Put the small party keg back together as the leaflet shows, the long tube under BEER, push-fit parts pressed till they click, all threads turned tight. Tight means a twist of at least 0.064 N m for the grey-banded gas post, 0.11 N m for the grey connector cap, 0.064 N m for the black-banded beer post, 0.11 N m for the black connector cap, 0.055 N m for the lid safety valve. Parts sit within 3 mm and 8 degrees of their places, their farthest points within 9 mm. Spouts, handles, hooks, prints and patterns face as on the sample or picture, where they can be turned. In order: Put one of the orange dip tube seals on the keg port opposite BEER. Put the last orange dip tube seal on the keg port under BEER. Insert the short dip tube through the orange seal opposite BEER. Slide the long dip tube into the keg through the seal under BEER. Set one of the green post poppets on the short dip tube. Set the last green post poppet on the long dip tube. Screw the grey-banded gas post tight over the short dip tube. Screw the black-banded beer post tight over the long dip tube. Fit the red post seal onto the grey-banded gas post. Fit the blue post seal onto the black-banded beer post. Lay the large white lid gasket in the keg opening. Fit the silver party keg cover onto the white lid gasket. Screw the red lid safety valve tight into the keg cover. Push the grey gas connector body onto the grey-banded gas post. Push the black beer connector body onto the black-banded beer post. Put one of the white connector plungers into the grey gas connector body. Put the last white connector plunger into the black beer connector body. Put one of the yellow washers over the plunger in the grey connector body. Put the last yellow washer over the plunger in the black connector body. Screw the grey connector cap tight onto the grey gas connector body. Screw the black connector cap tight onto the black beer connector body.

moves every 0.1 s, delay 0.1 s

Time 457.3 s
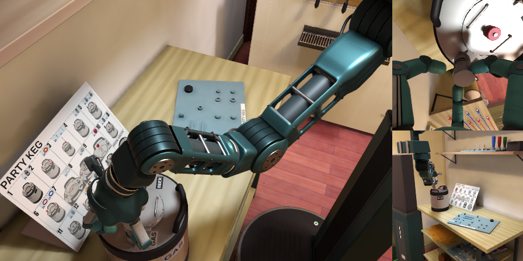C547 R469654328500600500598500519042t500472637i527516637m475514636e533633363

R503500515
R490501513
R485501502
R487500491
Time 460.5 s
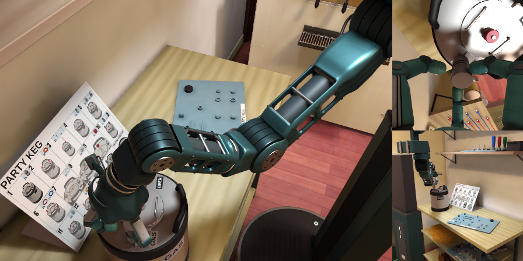C547 R468654330500600500598500519040t500472637i525514636m475514636e532633364

hold
hold
hold
hold
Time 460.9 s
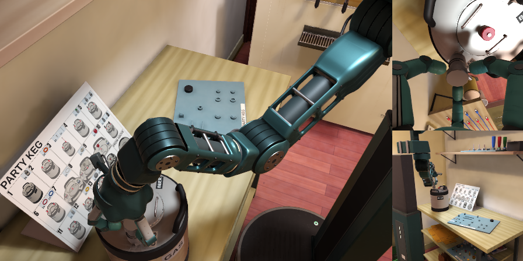C547 R469654330500600500598500519040t500472637i525514636m476514636e532633364

hold
R500500500
hold
hold
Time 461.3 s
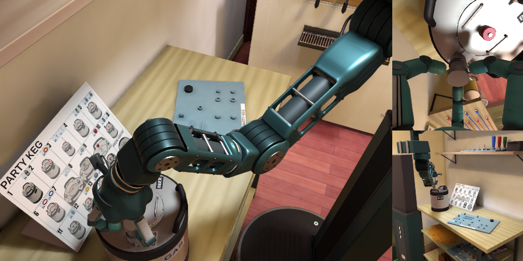C547 R469654330500600500598500519040t500472637i525514636m476514636e532633364

R505500500
R508500502
R502500507
R492500510
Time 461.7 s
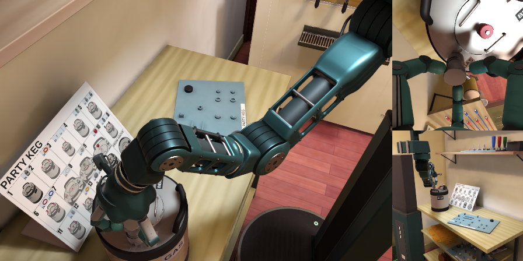C547 R470654331500600499598500519041t500471637i524514636m476514636e533634365

R486500502
R487499490
R497500485
R509501487
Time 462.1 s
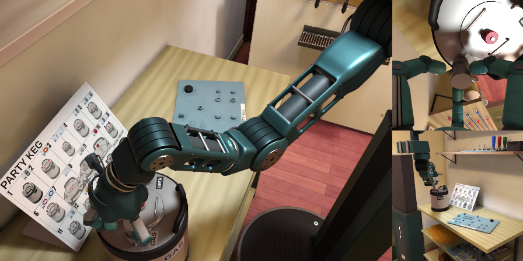C547 R467654329500600500598500519041t500472637i525515637m475515637e531631363

R516501498
R515500508
R503500514
R490501513
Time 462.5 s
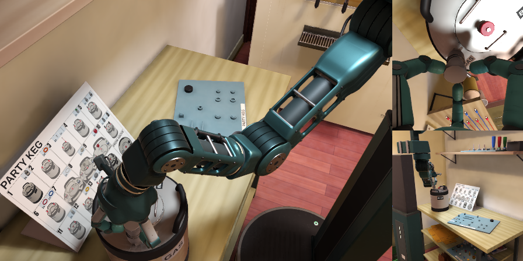C547 R471654331500600499598501519042t500470637i525514636m475514637e533635365

R485501503
R487500491
R498500486
R509500487
